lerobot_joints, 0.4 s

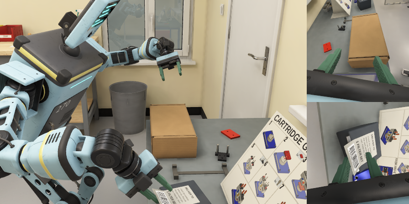R joints 104 62 -57 77 -85 66 -117, 664 -427 103, 51 38 -77, 62 45 64, 36. L joints 86 77 -33 115 -60 59 -56, 503 279 216, 37 -76 -53, -92 -22 -33, 74. Torso joints 282. Base. Camera 847 -1051 616, -29 88 -36, 95 31 0
{"right_j1.pos": 103.5, "right_j2.pos": 62.4, "right_j3.pos": -56.9, "right_j4.pos": 77.5, "right_j5.pos": -84.9, "right_j6.pos": 65.6, "right_j7.pos": -117.4, "right_grip.pos": 33, "left_j1.pos": 86.0, "left_j2.pos": 77.4, "left_j3.pos": -33.4, "left_j4.pos": 115.1, "left_j5.pos": -59.7, "left_j6.pos": 59.5, "left_j7.pos": -56.5, "left_grip.pos": 67, "t1.pos": 281.9, "forward.pos": 0.0, "left.pos": 0.0, "turn_left.pos": 0.0}

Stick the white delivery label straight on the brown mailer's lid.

{"right_j1.pos": 103.5, "right_j2.pos": 62.5, "right_j3.pos": -56.9, "right_j4.pos": 77.5, "right_j5.pos": -84.9, "right_j6.pos": 65.6, "right_j7.pos": -117.4, "right_grip.pos": 0, "left_j1.pos": 86.0, "left_j2.pos": 77.4, "left_j3.pos": -33.4, "left_j4.pos": 115.1, "left_j5.pos": -59.7, "left_j6.pos": 59.5, "left_j7.pos": -56.5, "left_grip.pos": 67, "t1.pos": 281.9, "forward.pos": 0.0, "left.pos": 0.0, "turn_left.pos": 0.0}
